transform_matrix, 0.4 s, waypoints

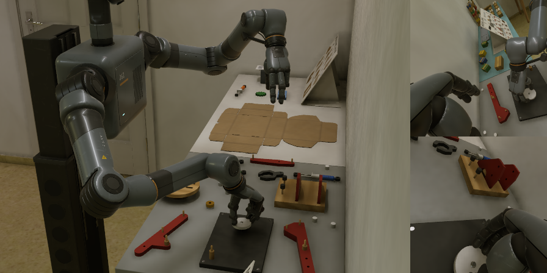R 484 -76 57, -9 -6 -99, 70 70 -11, 38, tips 17 17 124, 26 72 125, 6 72 125, -14 43 56. L 532 131 384, 0 0 -100, -34 94 0, 96, tips 17 13 122, 29 -106 123, 6 -107 125, -13 -40 67. Base. Camera 704 -1373 907, -23 89 -41, 97 24 -1
right matrix: -0.704 0.704 -0.095 0.484 0.710 0.702 -0.058 -0.076 0.025 -0.108 -0.994 0.057; gripper: 0.038; thumb: 0.017 0.017 0.124; index: 0.026 0.072 0.125; middle: 0.006 0.072 0.125; ring: -0.014 0.043 0.056
left matrix: -0.939 -0.344 0.001 0.532 -0.344 0.939 0.003 0.131 -0.002 0.002 -1.000 0.384; gripper: 0.096; thumb: 0.017 0.013 0.122; index: 0.029 -0.106 0.123; middle: 0.006 -0.107 0.125; ring: -0.013 -0.040 0.067
base: 0.000 0.000 0.000

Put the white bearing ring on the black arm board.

right matrix: -0.708 0.701 -0.086 0.484 0.706 0.707 -0.055 -0.076 0.023 -0.099 -0.995 0.045; gripper: 0.024; thumb: 0.018 0.027 0.123; index: 0.026 0.069 0.124; middle: 0.006 0.067 0.124; ring: -0.013 0.042 0.057
left matrix: -0.938 -0.346 0.002 0.532 -0.346 0.938 0.003 0.131 -0.003 0.002 -1.000 0.384; ring: -0.013 -0.040 0.066
